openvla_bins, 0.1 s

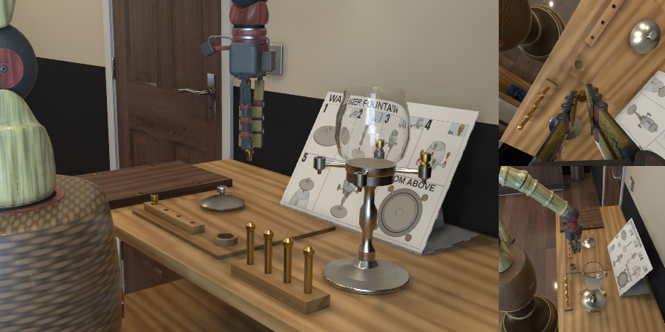R -1 -53 1220, 0 97 24, 27 -23 94, 15. Camera 446, 0 -97 -23

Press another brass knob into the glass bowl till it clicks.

140 124 115 128 125 127 1
